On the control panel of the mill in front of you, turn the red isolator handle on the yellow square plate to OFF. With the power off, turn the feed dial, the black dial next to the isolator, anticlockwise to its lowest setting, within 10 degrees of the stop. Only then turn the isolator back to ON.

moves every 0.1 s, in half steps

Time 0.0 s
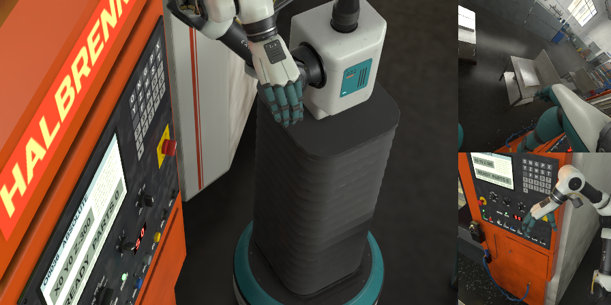C552 R523784504500600500549500413096t515488623i521606624m504606625r487607622l472604602e479785575

R504498499
R504502499
R504510499e497516496
R506522497e499528494
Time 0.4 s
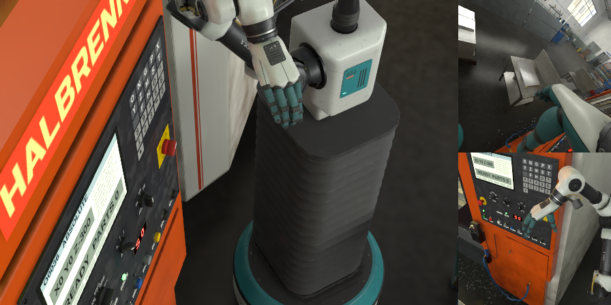C552 R523786504500600500549500413096t515488623i521606624m504606625r487607622l472604602e479786575

R506536497e499542494
R506544497e497548494
R506550497e495552493
R504546497e495550493
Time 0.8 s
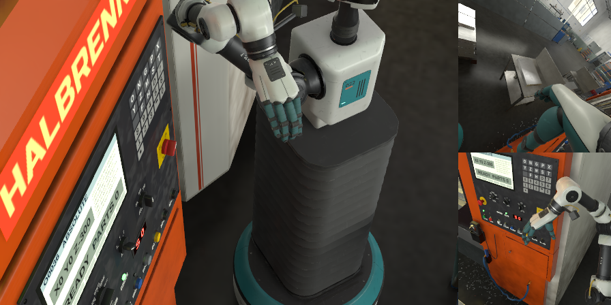C552 R524797503500600500549500413096t515488623i521606624m504606625r487607622l472604602e478796574

R504540499e499546494
R506538499e501544494
R506538499e501546494
R504538499e501546492
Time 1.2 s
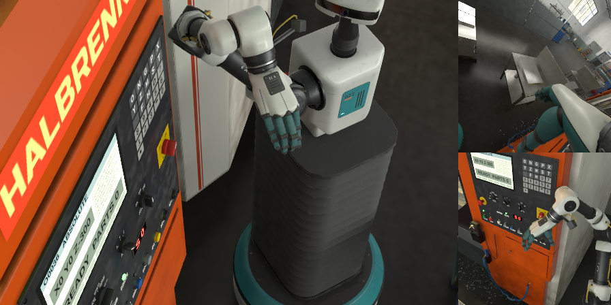C552 R524805503500600500549500413096t515488623i521606624m504606625r487607622l472604602e478806573

R504538499502500502500e501548492
R504540499e501548492
R504538499e499548494
R504536499e499548494
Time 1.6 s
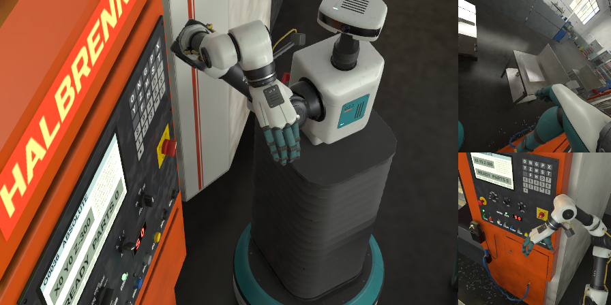C552 R524815503500600501549501413096t515488623i521606624m504606625r487607622l472604602e479815572

R502536500e499548494
R502538502e497550494
R502538502e497550494
R502534502e499548494
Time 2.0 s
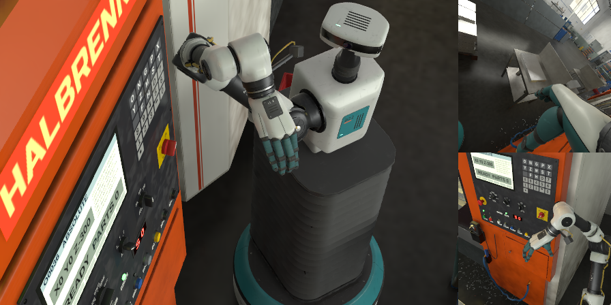C552 R524824503500600501549501413096t515488623i521606624m504606625r487607622l472604602e479825572

R503524504498500500500e505544495
R503512504e506532497
R503502504
hold
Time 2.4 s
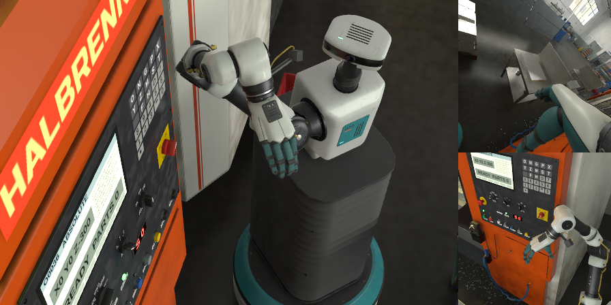C552 R524826503500600500549500413096t515488623i521606624m504606625r487607622l472604602e481831572

hold
hold
hold
hold
Rr500497501
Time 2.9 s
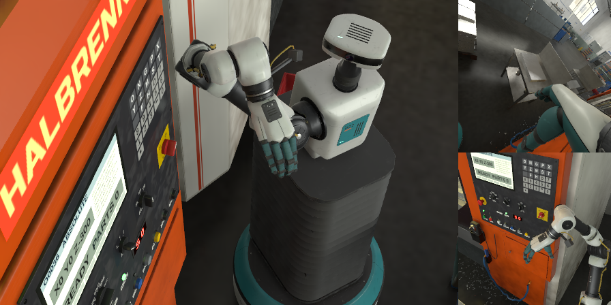C552 R524826503500600500549500413096t515488623i521606624m504606625r487607622l472604602e481831572

R502500502i501500500m501500500r500476499l501488505
Ri502500500m502500500r501442481l504457504
Ri502500500r502442455l507438480
Rr502465452l505453456
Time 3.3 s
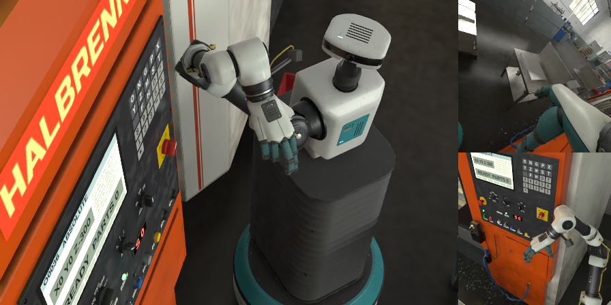C552 R523827504500600500549500413096t515488623i523605624m506606625r489543589l478546594e481831572

R504498499r501491470l502481458
Rl501499480
Rl500501493
R503496495498498500500t500508501i500489501m500492500r501501495l501501496
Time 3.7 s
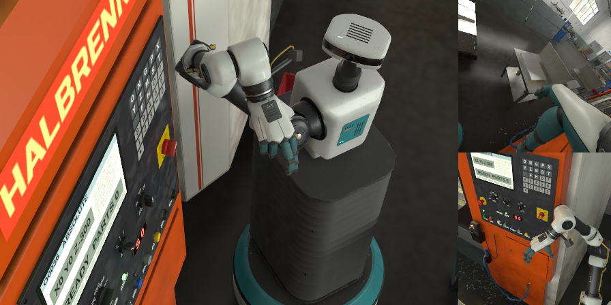C552 R524827503500600500549500413096t515488623i523605625m506606625r490539570l478539561e481831572

R505488479488496500500t500512501i500485501m500488500
R505478459476494502500t500514501i500487500m500488500
R508468438464492504500t500512500i501489500m500488500
R510460425456490505500t500513500i501488500m500488500
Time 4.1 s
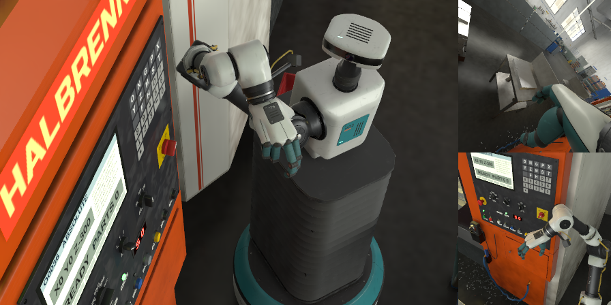C552 R524821492498598480554484417067t515505624i524586625m506589625r491540566l479539559e482831570

R513454423454490506500t500513500i500488500m500488500
R515452420452490506500t500512500i500490500m501488500
R515450420454492506500t500509500i500495500m501493500
R515450420452492506500t500502500i500497500m500495500
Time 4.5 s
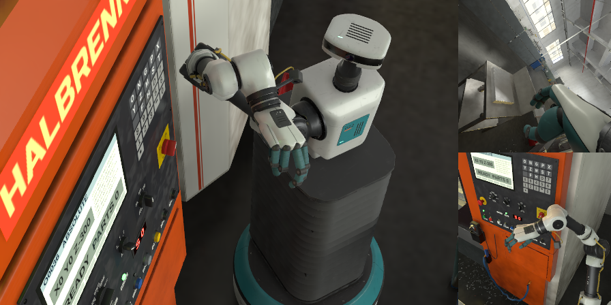C552 R527811473497586448561461431041t515519624i524574625m507576625r491540566l479539559e484829567

R517450420452492506500t500502500m500497500
R517452422453492508500t500504499i500496499m500497499
R517452420453492508500t500501500i500499500m500499500
R517454422452492506500i500501500
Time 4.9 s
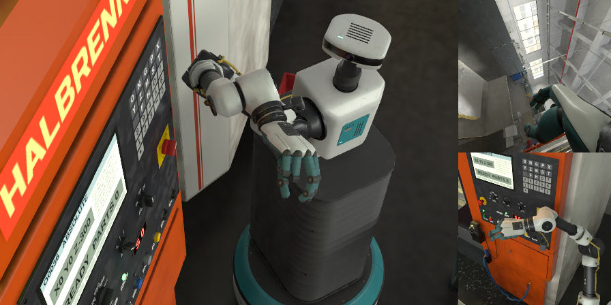C552 R530800455496563423567444451037t515521624i524572625m506574625r491540566l479539559e486828560

R516456424452494506500
R516460426452496506500
R517466430452498504500
R512472439454500504500
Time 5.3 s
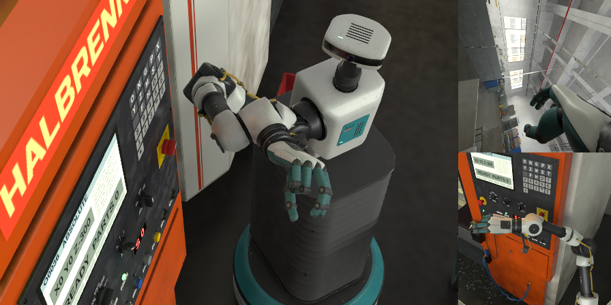C552 R533791439497533406570434474039t515520624i524574625m506574625r491540566l479539559e487830551

R507482456460506501500
R500492474467510499500
R492498491476514500500
R486504502482518499500e473520496
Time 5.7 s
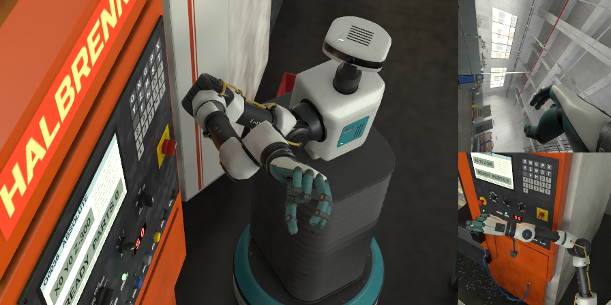C552 R532789432489512401569430483039t515520624i524574625m506574625r491540566l479539559e486833546

R486508511486522498500
R476504524486532498500
R459514533486548500500
R429486559482562499500
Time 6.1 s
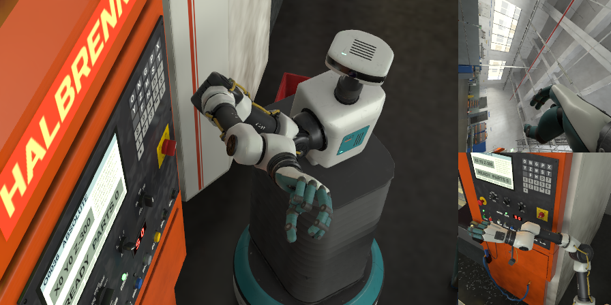C552 R532796432480509402570432479039t515520624i524574625m506574625r491540566l479539559e491836550

R416478579479570497500
R430492581479566495500
R454518562483564497500
R468524552485570494500e452550467
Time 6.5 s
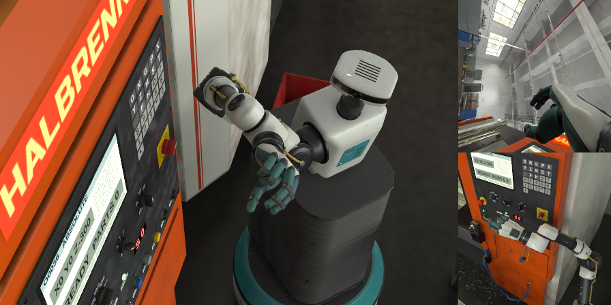C552 R512797448451501413566436462039t515520624i524574625m506574625r491540566l479539559e491845562

R475518555485578492500e461532462
R482510562482586491500e468512455
R487512567480592487500e472502440
R491514566477596484500e477498425
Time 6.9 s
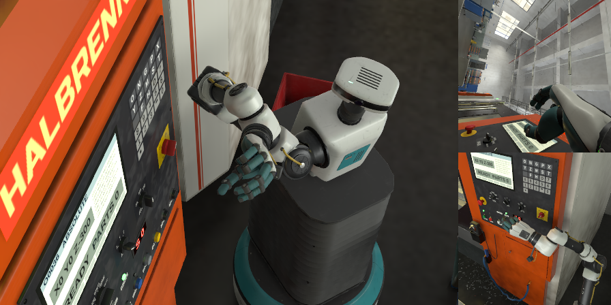C552 R498801459432495427562444446039t515520624i524574625m506574625r491540566l479539559e487852570

R496516561472598480500e483492408
R497518565468606479500e386592487
R503512566462604476500e477500534
R511508555459602470500e487492518
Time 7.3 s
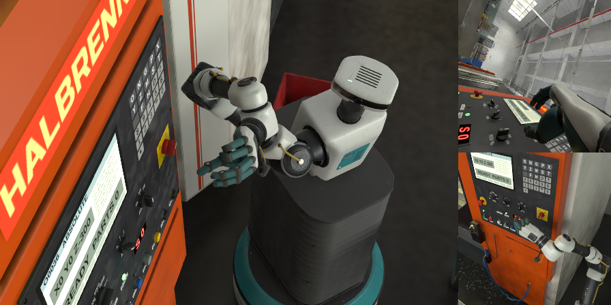C552 R488805471416487447552451430039t515520624i524574625m506574625r491540566l479539559e483856577

R500514561457614471500e488476514
R518504550449596464500e492476503
R523508541447588460500e499472494
R544498519444560455500e499474494
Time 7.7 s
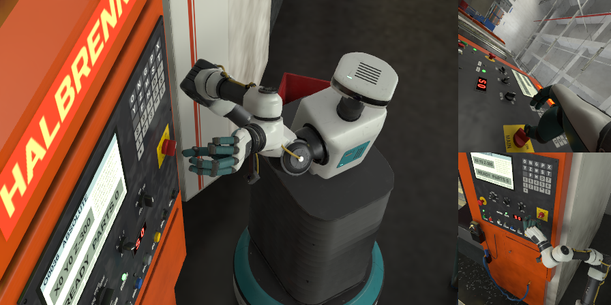C552 R479808482405475480530455416039t515520624i524574625m506574625r491540566l479539559e482855579

Re499476494
R550492508443544453500e497478494
Re495478495
Re495480495
Re495480495
Re495480495
R502496502500500500500
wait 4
